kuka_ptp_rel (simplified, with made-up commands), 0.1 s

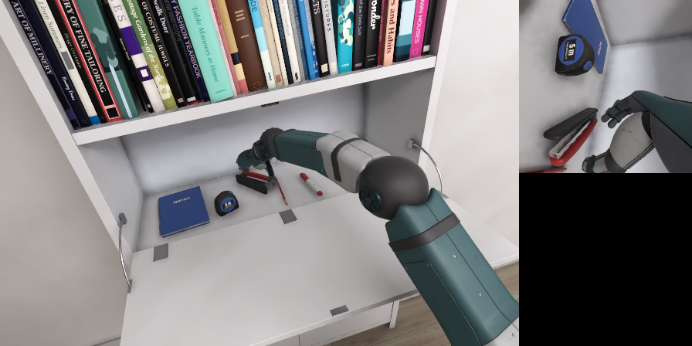R joints 75 41 63 22 -54, 238 -752 75, -36 -54 -76, 82 -57 2, 61, tips 15 9 124, 21 85 126, 4 84 125. Torso joints 475. Camera 379 73 578, -15 -84 -53, -96 25 -13

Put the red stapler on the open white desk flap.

GRIP(61.0)
